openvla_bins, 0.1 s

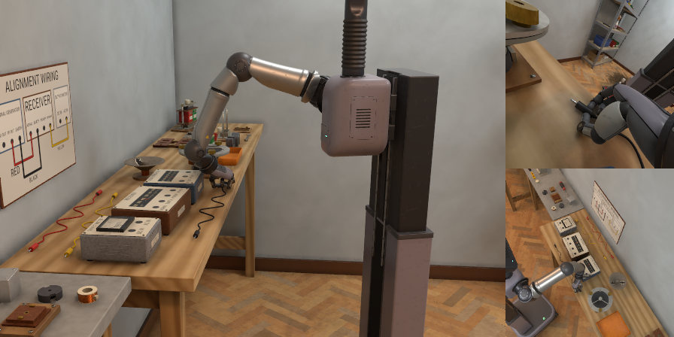R -103 66 1887, -9 77 64, 98 -5 20, 2, tips 15 28 90, 15 48 91, 5 37 55, -9 34 50. Base. Camera 1418, 0 -96 -26

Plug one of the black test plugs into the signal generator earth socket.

128 124 126 128 125 127 0 128 130 127 128 127 127 128 128 128 128 128 128 128 128 128
